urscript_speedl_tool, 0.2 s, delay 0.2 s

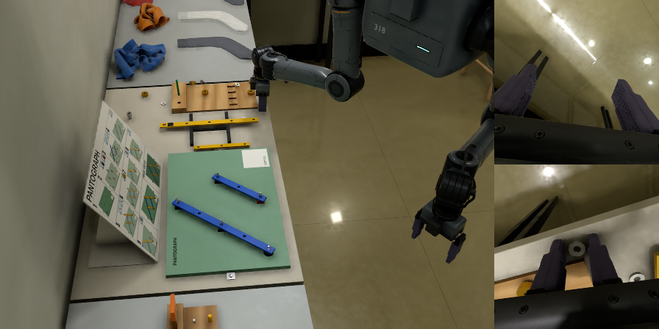R 53 1207 1652, 0 100 0, -4 0 -100, 30. L 473 1092 888, 0 100 0, 65 0 -76, 94. Base. Camera 1220, 0 67 74, 100 0 0

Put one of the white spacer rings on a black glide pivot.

speedl(in_tool([0.000, 0.000, 0.000, 0.00, 0.00, 0.00]), a=5) # right
rq_move(254) # right
speedl(in_tool([0.000, 0.000, 0.000, 0.00, 0.00, 0.00]), a=5) # left
rq_move(0) # left
set_base([0.000, 0.000, 0.00])
